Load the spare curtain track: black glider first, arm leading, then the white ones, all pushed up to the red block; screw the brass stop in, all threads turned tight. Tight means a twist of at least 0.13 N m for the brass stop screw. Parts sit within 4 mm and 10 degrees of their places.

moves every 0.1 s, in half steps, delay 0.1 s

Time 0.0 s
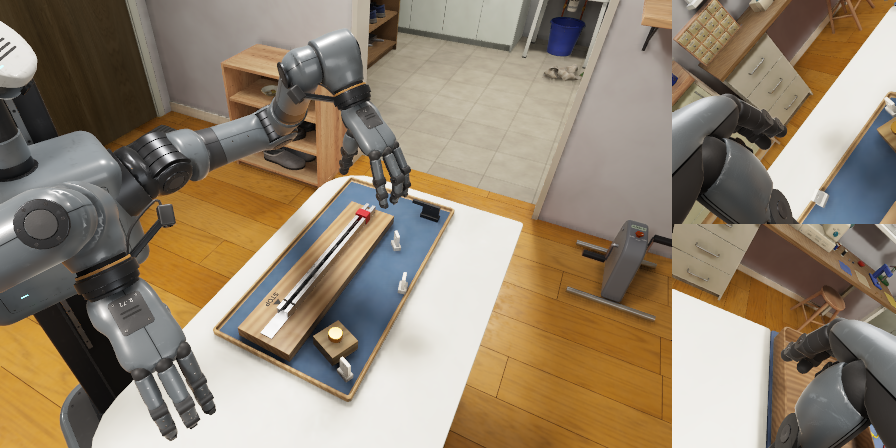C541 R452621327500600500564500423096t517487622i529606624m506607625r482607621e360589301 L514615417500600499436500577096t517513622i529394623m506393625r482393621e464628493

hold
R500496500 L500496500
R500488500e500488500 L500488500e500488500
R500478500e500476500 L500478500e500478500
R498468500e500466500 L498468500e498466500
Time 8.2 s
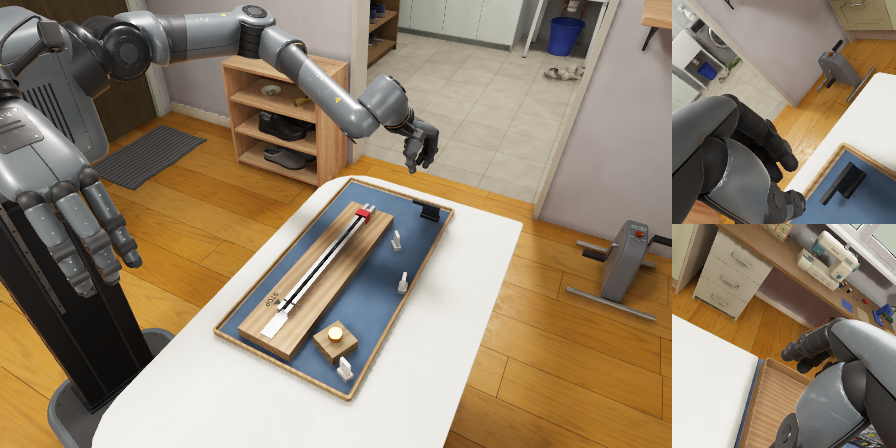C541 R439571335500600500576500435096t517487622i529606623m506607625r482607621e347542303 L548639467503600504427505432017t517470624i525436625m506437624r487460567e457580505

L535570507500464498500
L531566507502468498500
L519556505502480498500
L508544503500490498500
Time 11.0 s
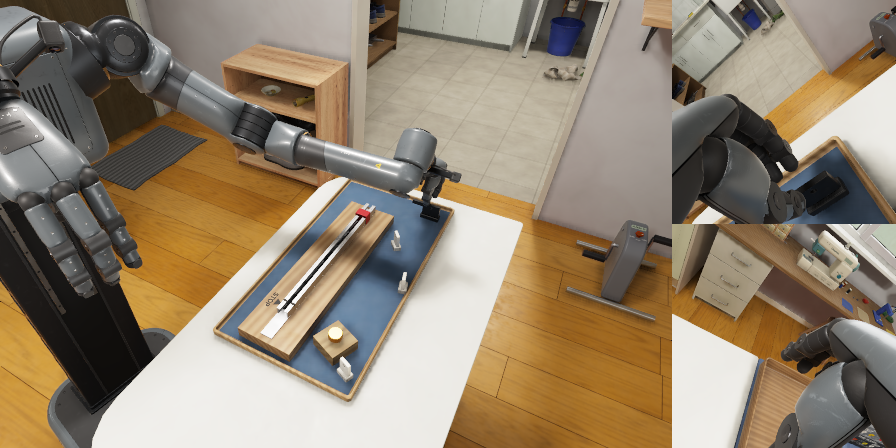C541 R439571335500600500576500435096t517487622i529606623m506607625r482607621e347542303 L559662470503600506451507413017t517470624i525436625m506437624r487460567e457617469

L502528498500502498500
L500524498
L500514500
L500504500500500500500
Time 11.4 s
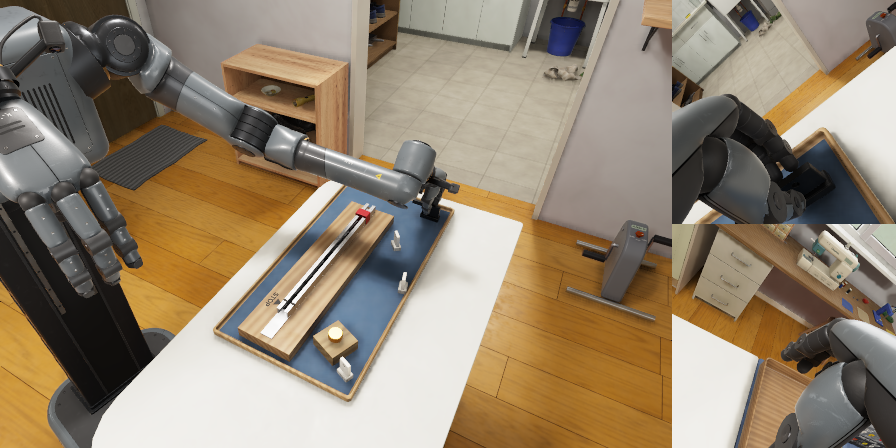C541 R439571335500600500576500435096t517487622i529606623m506607625r482607621e347542303 L559668469504600506450507414017t517470624i525436625m506437624r487460567e456617468

hold
Lt500496500i500504500m500502500
Lt500494500i499506500m500505500
Lt500494500i499506500
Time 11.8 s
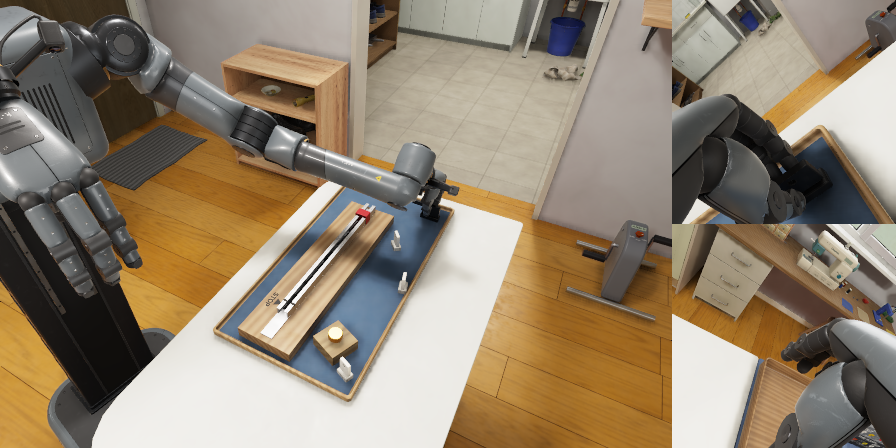C541 R439571335500600500576500435096t517487622i529606623m506607625r482607621e347542303 L560668469504600506450507414014t517469624i525438625m506437624r487460567e456617468

Lt500495500i499506500m500505500
Lt500495500i499506500m500505500
Lt500497500i499507499m500505500
Lt501497499i500503499m500501500
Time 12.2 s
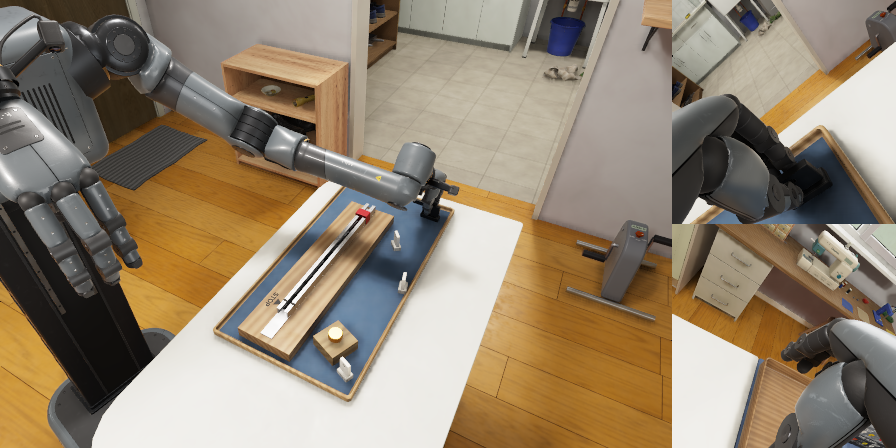C541 R439571335500600500576500435096t517487622i529606623m506607625r482607621e347542303 L560668469504600506450507414004t516464624i524444626m506443625r487460567e456617468

Lt501492497i500504498m500501498r500500498
Lt501491497m500501498r500500497
Lt501491497i500505498m500503498r500500497
Lt501492498m500504499r500500497
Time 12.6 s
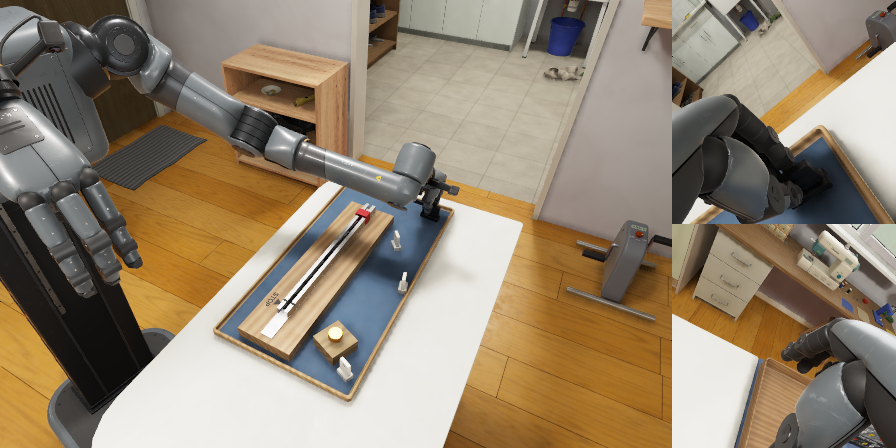C541 R439571335500600500576500435096t517487622i529606623m506607625r482607621e347542303 L560668469504600506450507414003t516463624i524444625m506443624r487460564e456617468

Lr500500497
hold
L500496500r500500497
L500478500
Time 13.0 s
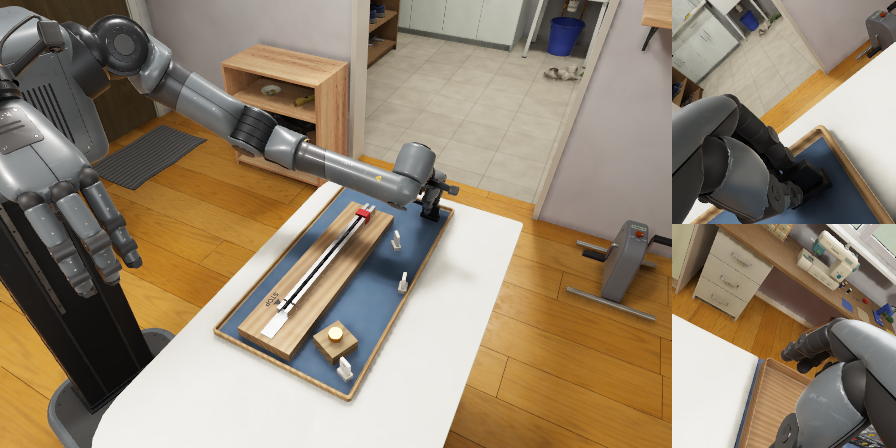C541 R439571335500600500576500435096t517487622i529606623m506607625r482607621e347542303 L559668469504600506450507414003t516463624i524444625m506443625r487460561e456617468

L500456500
L499432496500502500500r500499499
L490420488500506500500
L465438466500518500500
